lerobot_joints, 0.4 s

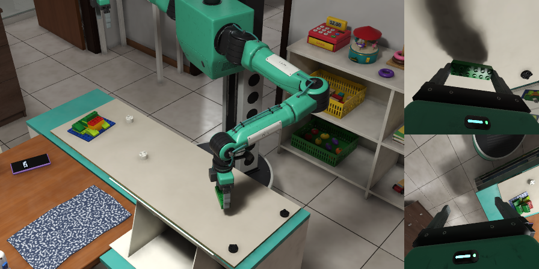R joints 110 77 -82 125 -69 109 -128, 403 -372 325, -1 0 -100, 0 100 0, 110. L joints 102 97 -113 99 87 -79 -16, 409 655 73, 0 0 -100, 32 95 0, 95. Torso joints 565. Base. Camera 1081 1679 1224, -40 -70 -59, -86 51 -1
{"right_j1.pos": 109.6, "right_j2.pos": 76.6, "right_j3.pos": -81.9, "right_j4.pos": 124.8, "right_j5.pos": -69.5, "right_j6.pos": 109.5, "right_j7.pos": -127.9, "right_grip.pos": 100, "left_j1.pos": 101.7, "left_j2.pos": 96.7, "left_j3.pos": -112.7, "left_j4.pos": 98.6, "left_j5.pos": 86.9, "left_j6.pos": -79.5, "left_j7.pos": -16.1, "left_grip.pos": 86, "t1.pos": 565.3, "forward.pos": 0.0, "left.pos": 0.0, "turn_left.pos": 0.0}

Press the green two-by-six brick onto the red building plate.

{"right_j1.pos": 109.6, "right_j2.pos": 76.6, "right_j3.pos": -81.9, "right_j4.pos": 124.8, "right_j5.pos": -69.5, "right_j6.pos": 109.5, "right_j7.pos": -127.9, "right_grip.pos": 100, "left_j1.pos": 101.1, "left_j2.pos": 90.9, "left_j3.pos": -107.4, "left_j4.pos": 109.1, "left_j5.pos": 87.6, "left_j6.pos": -84.3, "left_j7.pos": -7.4, "left_grip.pos": 77, "t1.pos": 565.3, "forward.pos": 0.0, "left.pos": 0.0, "turn_left.pos": 0.0}
